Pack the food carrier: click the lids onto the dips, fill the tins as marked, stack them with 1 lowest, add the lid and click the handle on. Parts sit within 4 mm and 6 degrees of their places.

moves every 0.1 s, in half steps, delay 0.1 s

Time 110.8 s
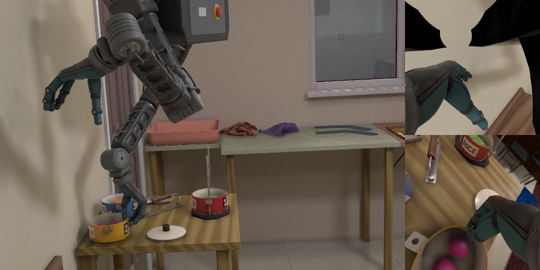C510 R432652695466594492592535517002t515536625i521553625m504553625r487550622e463538744 L428537555477597511587526459096t515512623i521394624m504394625r488393622e483540608

Rt502520493i499490497m500497498
Rt501515495i499491497m500498499
Rt502515495i499489496m500498499
R500496500t502518493i499488495m500497498
R502492501t502521492i499486494m500496498e507504511
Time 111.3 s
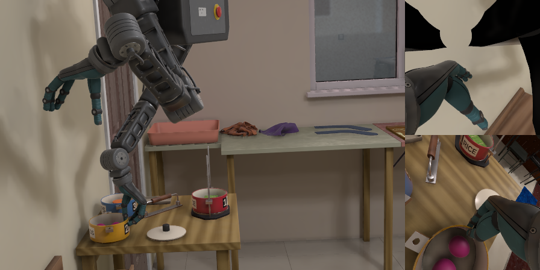C510 R432652695466594493592534517000t515539624i520553626m504553624r487549622e462538744 L428537555477597511587526459096t515512623i521394624m504394625r488393622e483540608

R513484509t503522491i500485494e518508528
R528476519500502500500t503524489i500483492m501495497e524506551
R545462537501504502500t504527487i499482491m501493497
R559448550501506502500t503528486m501492496r501496498
R572440557499506502500i500481491
